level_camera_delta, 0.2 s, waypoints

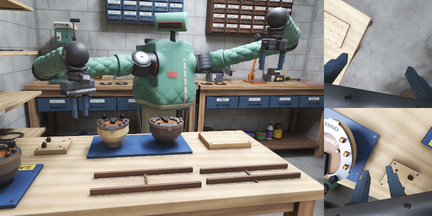R -290 225 804, 1 100 0, -65 1 -76, 30. L 496 56 1062, 0 100 0, 90 0 43, 110. Base. Camera 1198, 1 24 97, 100 -2 0

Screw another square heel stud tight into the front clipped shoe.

R455523500500468500500 L501501500 B500500500
